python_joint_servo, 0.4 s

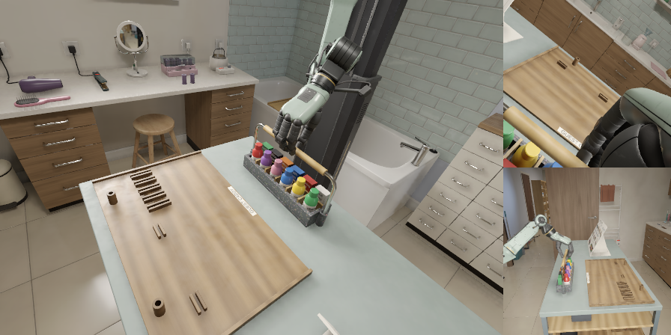R joints -39 -3 125 -24 -91 34, 461 218 166, 2 0 -100, 100 -4 2, 12, tips 19 38 149, 25 69 150, 5 69 150, -17 67 146. Torso joints 819. Base. Camera 966 550 527, -57 -55 -61, -75 65 12
arm.servo_j([-0.673, -0.056, 2.184, -0.411, -1.591, 0.587])
arm.gripper.move(0.012)
arm.move_thumb(0.019, 0.038, 0.149)
arm.move_index(0.025, 0.069, 0.150)
arm.move_middle(0.005, 0.069, 0.150)
arm.move_ring(-0.017, 0.067, 0.146)
torso.move(0.819)
base.move(0.000, 0.000, 0.000)

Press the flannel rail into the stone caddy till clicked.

arm.servo_j([-0.674, -0.055, 2.180, -0.413, -1.593, 0.593])
arm.gripper.move(0.016)
arm.move_thumb(0.019, 0.036, 0.148)
arm.move_index(0.024, 0.072, 0.150)
arm.move_middle(0.005, 0.072, 0.150)
arm.move_ring(-0.017, 0.069, 0.146)
